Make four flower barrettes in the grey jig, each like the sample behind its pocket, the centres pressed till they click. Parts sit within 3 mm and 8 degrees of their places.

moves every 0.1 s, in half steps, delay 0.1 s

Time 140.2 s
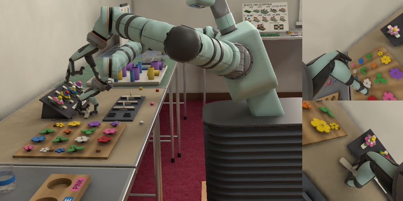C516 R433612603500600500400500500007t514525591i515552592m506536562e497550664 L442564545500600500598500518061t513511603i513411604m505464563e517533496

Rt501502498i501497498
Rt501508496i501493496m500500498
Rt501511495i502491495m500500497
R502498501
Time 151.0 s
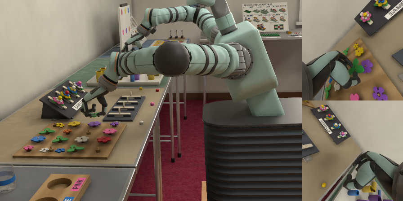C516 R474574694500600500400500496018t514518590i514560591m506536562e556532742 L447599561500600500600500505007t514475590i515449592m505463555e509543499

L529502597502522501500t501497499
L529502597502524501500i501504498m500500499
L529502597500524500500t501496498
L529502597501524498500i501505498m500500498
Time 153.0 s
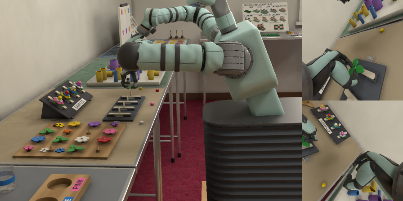C516 R474574694500600500400500496018t514518590i514560591m506536562e556532742 L471599647501600500579499439006t515474590i515450592m505463553e481550558

L499514496508502502500
L499522496513502506500
L499524496
L499520498504500501500t500498500i500503499m500500501
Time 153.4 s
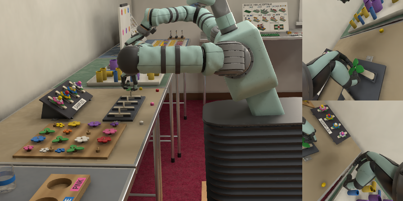C516 R474574694500600500400500496018t514518590i514560591m506536562e556532742 L470602647499600505578504438006t515474590i515450592m505463555e481554556

L502518499t500499500i500501500
L502520499t500501500i500499500m500500499
L501516498m500500499
L501510498t500502499i500498499
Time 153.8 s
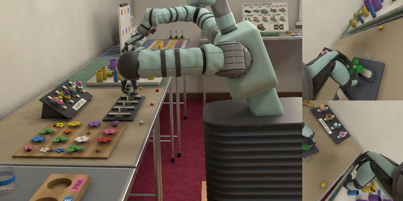C516 R474574694500600500400500496018t514518590i514560591m506536562e556532742 L470606647498600507578505438007t515475591i515449593m505463555e481557556

L502506499t500503500i500498500
Lt499506501i499493500m500500501
Lt499506500i499492499m500501504
Lt499503500i499492499m500500505
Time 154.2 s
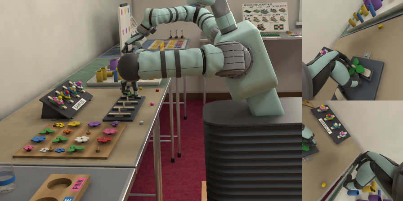C516 R474574694500600500400500496018t514518590i514560591m506536562e556532742 L470607647498600507578505438012t515479591i515446592m505463555e481558556

Lt500499500i500498500m500500505
Li500501500m500500504
L501500496
hold
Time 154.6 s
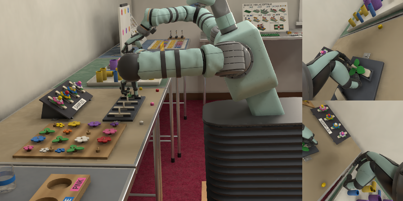C516 R474574694500600500400500496018t514518590i514560591m506536562e556532742 L470607647498600507578505438017t514481591i514440592m505463561e481558556

hold
hold
L503494497
L503486497
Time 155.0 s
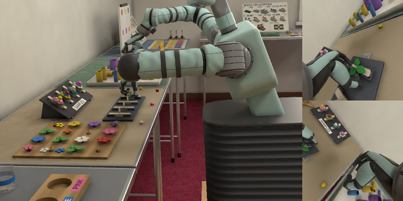C516 R474574694500600500400500496018t514518590i514560591m506536562e556532742 L470607647498600507578505438016t514480591i514441592m505463562e481558555

L501478498
L499474496t500501500
L492474483
L484476469
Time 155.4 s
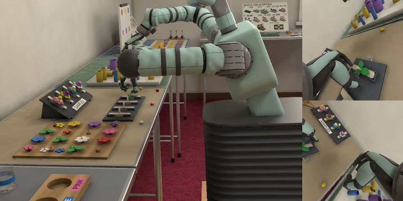C516 R474574694500600500400500496018t514518590i514560591m506536562e556532742 L469602646498600507578505438016t514481591i514441591m505463562e481555555

L469484448498502499500
L455492429498504499500
L446498417498504499500e513492423
L442500409
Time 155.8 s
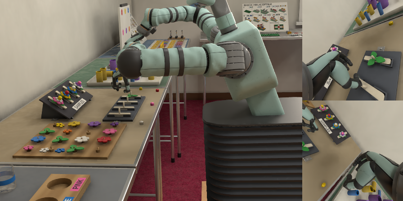C516 R474574694500600500400500496018t514518590i514560591m506536562e556532742 L461599634499600506577505437017t514481591i514441591m505463562e482553544

L441500407498502499500
L441500405498504499500
L441502405498504499500
L441502407498504499500
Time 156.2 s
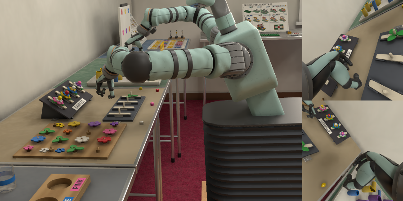C516 R474574694500600500400500496018t514518590i514560591m506536562e556532742 L448599613499600505576504435017t514481591i514441591m505463562e487553526

L441502407
L440502404498502501500
L440500404496504501500
L441500407
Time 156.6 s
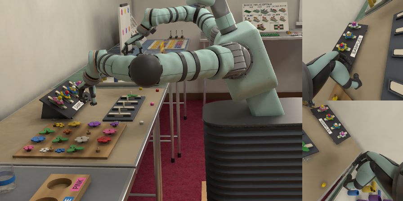C516 R474574694500600500400500496018t514518590i514560591m506536562e556532742 L434599592500600503574502433017t514481591i514441591m505463562e493553515

L441502407498504499500
L441502407
L441502407498504501500
L442504409
